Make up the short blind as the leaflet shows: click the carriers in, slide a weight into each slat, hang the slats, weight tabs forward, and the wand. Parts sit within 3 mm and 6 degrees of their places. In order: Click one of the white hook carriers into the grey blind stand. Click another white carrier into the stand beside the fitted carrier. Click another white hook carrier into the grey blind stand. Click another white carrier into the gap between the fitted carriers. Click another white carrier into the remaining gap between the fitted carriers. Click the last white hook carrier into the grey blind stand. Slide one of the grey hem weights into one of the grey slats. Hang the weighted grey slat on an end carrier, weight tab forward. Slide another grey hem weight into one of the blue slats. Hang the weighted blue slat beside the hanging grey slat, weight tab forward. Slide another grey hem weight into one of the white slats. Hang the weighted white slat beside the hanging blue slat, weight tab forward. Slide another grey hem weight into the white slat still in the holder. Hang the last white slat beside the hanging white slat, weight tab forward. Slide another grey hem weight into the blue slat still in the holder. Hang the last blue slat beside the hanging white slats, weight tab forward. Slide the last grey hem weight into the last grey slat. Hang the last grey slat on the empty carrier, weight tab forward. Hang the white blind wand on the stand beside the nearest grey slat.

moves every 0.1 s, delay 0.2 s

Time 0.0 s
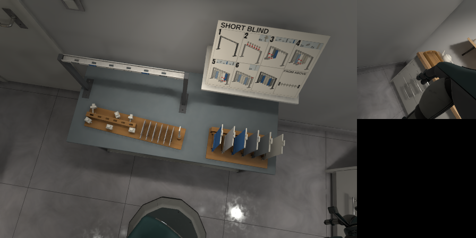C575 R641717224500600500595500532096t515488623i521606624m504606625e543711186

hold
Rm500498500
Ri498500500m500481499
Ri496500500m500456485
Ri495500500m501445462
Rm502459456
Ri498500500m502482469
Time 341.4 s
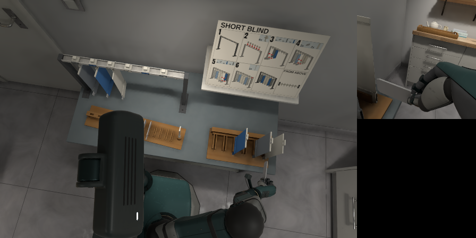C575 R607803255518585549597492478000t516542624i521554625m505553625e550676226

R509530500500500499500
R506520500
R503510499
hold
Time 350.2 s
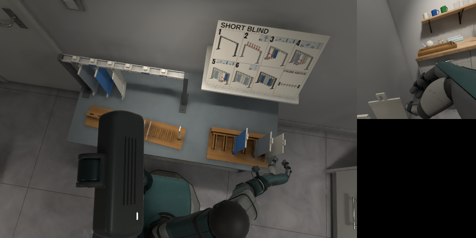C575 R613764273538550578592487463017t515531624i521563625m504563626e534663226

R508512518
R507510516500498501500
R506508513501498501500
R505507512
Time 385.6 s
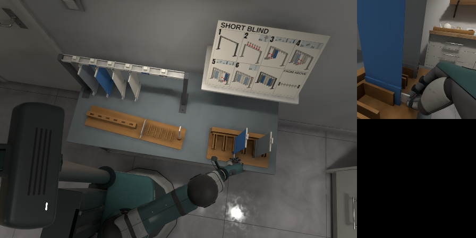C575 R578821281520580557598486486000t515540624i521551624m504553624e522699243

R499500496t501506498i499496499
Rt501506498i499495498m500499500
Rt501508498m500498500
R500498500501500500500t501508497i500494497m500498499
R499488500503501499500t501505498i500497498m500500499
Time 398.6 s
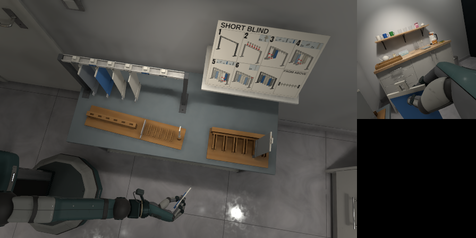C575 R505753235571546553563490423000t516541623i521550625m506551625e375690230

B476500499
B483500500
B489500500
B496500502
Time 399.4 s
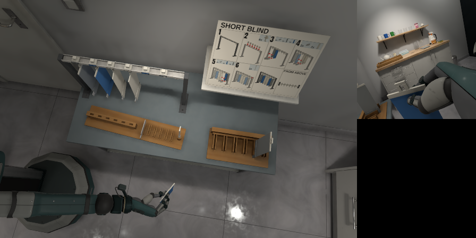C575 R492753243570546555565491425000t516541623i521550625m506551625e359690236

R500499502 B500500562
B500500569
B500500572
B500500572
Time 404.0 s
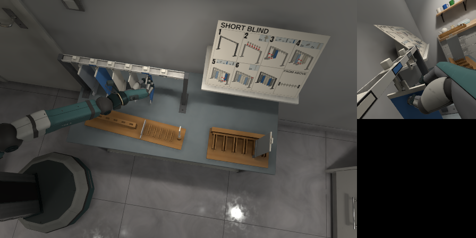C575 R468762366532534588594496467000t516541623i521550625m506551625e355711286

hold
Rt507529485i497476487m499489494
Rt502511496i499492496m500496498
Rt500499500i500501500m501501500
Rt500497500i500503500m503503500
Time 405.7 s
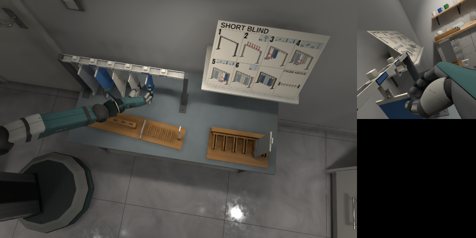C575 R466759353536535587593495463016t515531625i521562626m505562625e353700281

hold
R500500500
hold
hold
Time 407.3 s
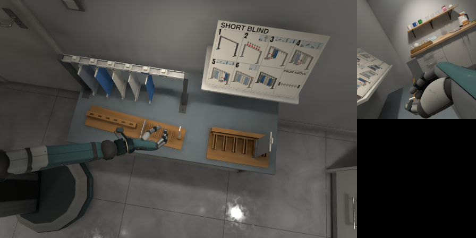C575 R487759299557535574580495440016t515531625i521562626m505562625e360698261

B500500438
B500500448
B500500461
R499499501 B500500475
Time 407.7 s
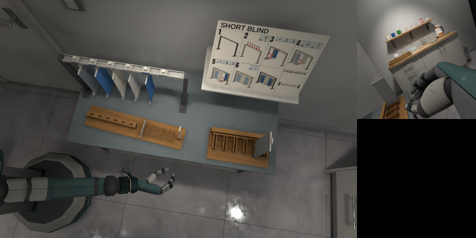C575 R495759251572535560566495425016t515531625i521562626m505562625e363698239

B501500489
R500500502 B510500498
B524500501
R503502499500500500500 B539500501
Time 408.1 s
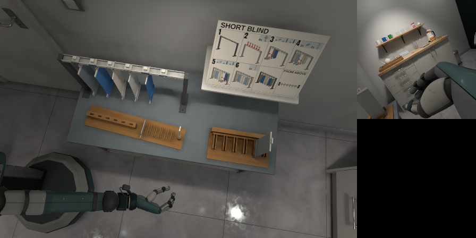C575 R495759241575535557562495422016t515531625i521562626m505562625e363698234

B546500501
B544500501
B533500500
B517500500
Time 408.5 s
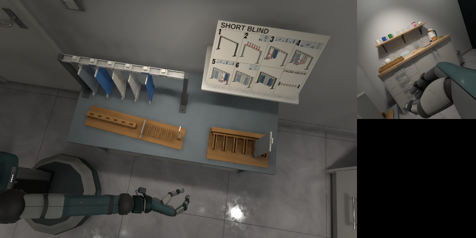C575 R514759238574535557562495422016t515531625i521562626m505562625e382698231

hold
hold
hold
hold
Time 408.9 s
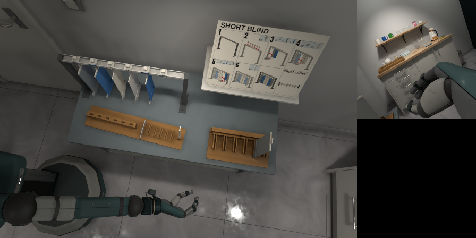C575 R518759238574535557562495422016t515531625i521562626m505562625e386698230

hold
hold
hold
hold
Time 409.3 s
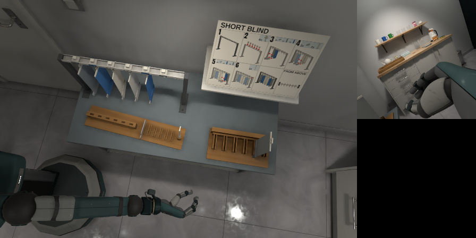C575 R518759237574535557562495422016t515531625i521562626m505562625e386698230

R493505507499499501500
R486511515498497502500
R478516524497496503500
R472522532496494504500
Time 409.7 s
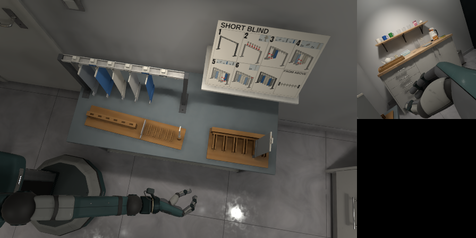C575 R515761240573536558564495423016t515531625i521562626m505562626e385697231

R467526537495493504500
R464529541494492505500
R463529542494491505500
R463529542494491505500
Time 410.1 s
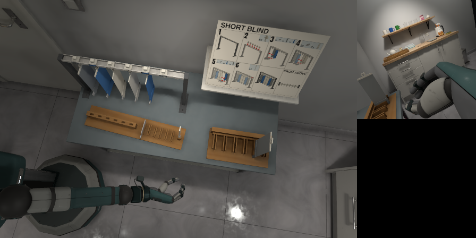C575 R501772255565545562571494430016t515531625i521562626m505562626e382692237

R463529543494491505500
R464529543494490504500
R464529543494490504500
R463530543494490505500
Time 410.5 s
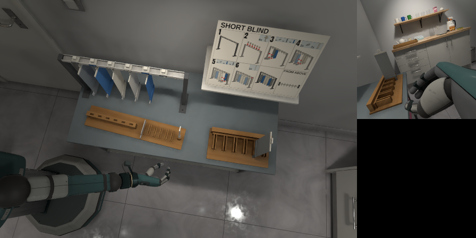C575 R487783270555554564579493439016t515531625i521562626m505562626e381691242

R463529543494490504500
R463529542494489504500
R465528540494489504500
R468526538495490503500
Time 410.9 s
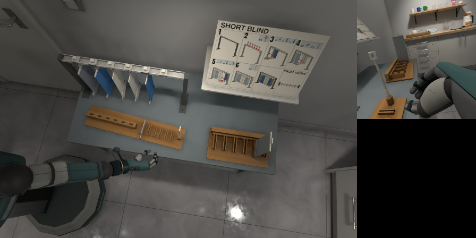C575 R468798289540563566589492454016t515531625i521562626m505562626e380693253

R473521533496491502500
R477518527496492502500
R483513519497494502500
R488508513498496501500
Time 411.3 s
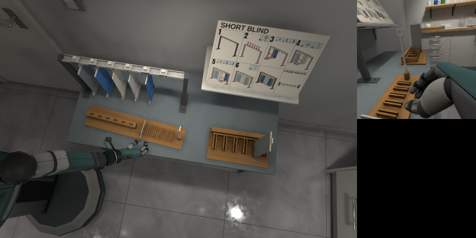C575 R456808303528569566594493467016t515531625i521562626m505562626e379696261

R494504508
hold
hold
hold
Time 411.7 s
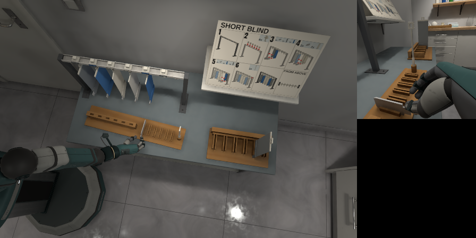C575 R452811306526571566595493471016t515531625i521562626m505562626e378697263

R501510504
R503519508500499501500
R503521509
R502517507
R502515505501500500500
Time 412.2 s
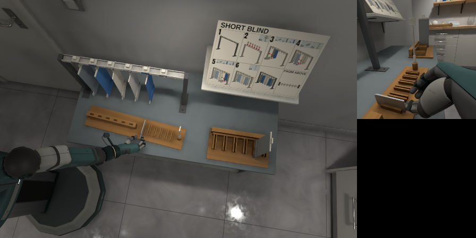C575 R453816309524571566596494472016t515531625i521562626m505562626e380703265

R502513504
R501508503
hold
hold
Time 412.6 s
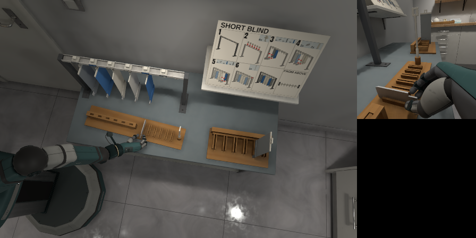C575 R454822311524570567596494472016t515531625i521562626m505562626e381708266

Rt500506500i500494500m499495500
hold
Rt500506500i500494500m500494500
Rt500505500i500494500m500494500
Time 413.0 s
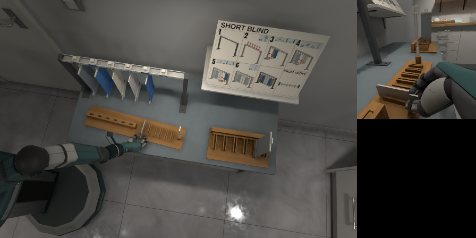C575 R454822311524570567596494472010t515534625i521559626m504560626e381708266

Rt500505500i500494500m500494500
Ri500496499m500497499
Rt501517493i499488495m501495497
Rt504533482i498479488m501490493
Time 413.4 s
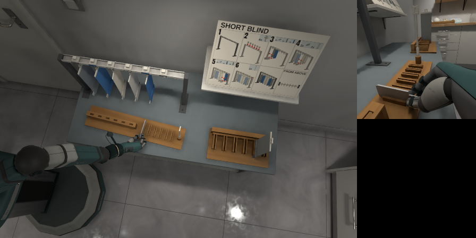C575 R454822311524570567596494472000t515538625i521553626m504554626e381708266

R500499500t507543471i497471482m501485491
R500493500t507542473
R500486500
R500482500i497470483
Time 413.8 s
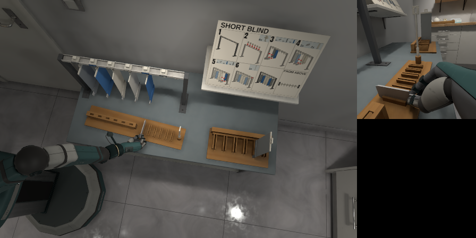C575 R454821311524570567596494472000t515542624i521553625m504553625e381707266

R500479500
R500475500
R500472500
R499477500
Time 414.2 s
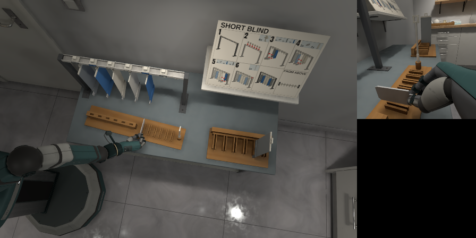C575 R454813311524570567596494472000t515541624i521553626m504553625e380702265

R500483501
R500491501
hold
hold
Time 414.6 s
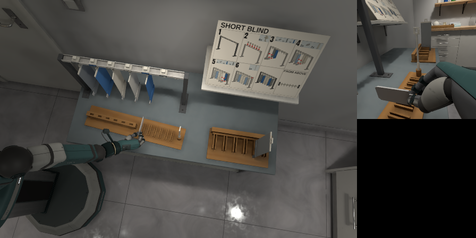C575 R454804311524570567596494472000t515541624i521553626m504553625e376694264

R489499497500499499500
R475499494
R459499490500498499500
R448501487500497499500
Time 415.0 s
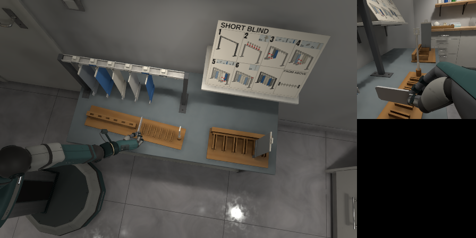C575 R451804310524570567596493473000t515541624i521553626m504553625e376693264

R442504485500497499500
R442506486501497499500
R449508488
R458508490502499500500
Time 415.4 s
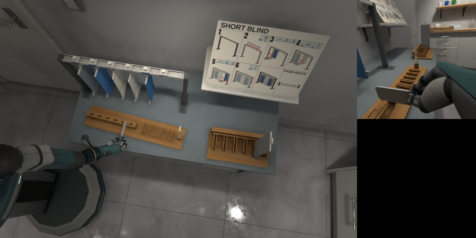C575 R429805303523570567597492476000t515541624i521553626m504553625e372687264

R469506492501499500500
R479504495
R489503498
hold
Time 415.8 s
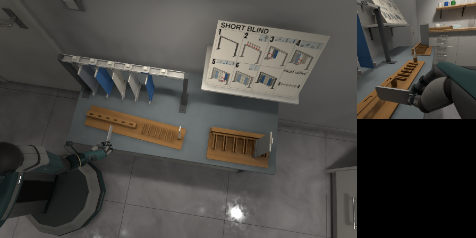C575 R413808299522569569597491477000t515541624i521552626m504553625e371688266

R500500501501500500500
hold
hold
hold
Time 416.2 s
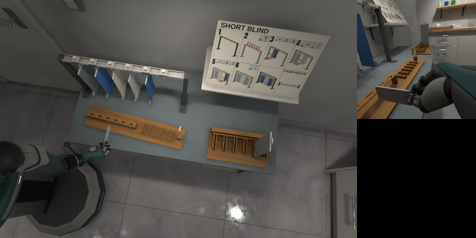C575 R411808299522568570597492477000t515541624i521553626m504553625e372689266

Rt506541474i497470481 B503500500
B509500500
B516500500
B522500500
R500500500 B528500499
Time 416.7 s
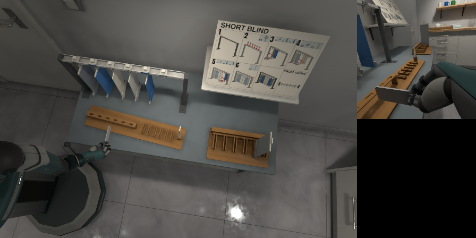C575 R413808298522568570597491477000t515541624i521552625m504553625e373689266

B535500499
B541500499
B546500499
B550500499
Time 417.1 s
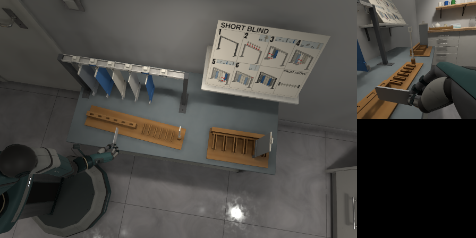C575 R424808296522568569597491477000t515541624i521552625m504553625e385689264

B555500499
B559500499
B563500499
B566500499
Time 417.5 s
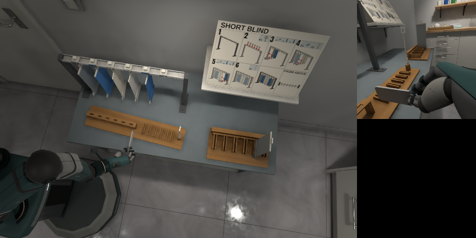C575 R448808291523568569597491477000t515541624i521552625m504553625e412689258

B570500499
B572500499
B573500499
B573500499
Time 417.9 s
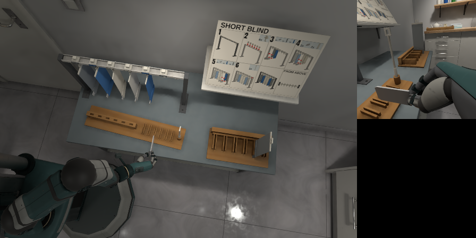C575 R477808285523568569597492477000t515541624i521552625m504553625e441689252

B574500498
B573500498
B573500499
B571500499
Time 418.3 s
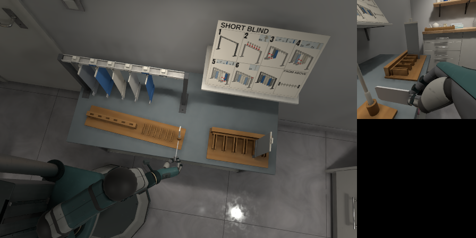C575 R504808279523568569597492476000t515541624i521552625m504553625e464689247

B570500499
B567500499
B564500499
B561500499
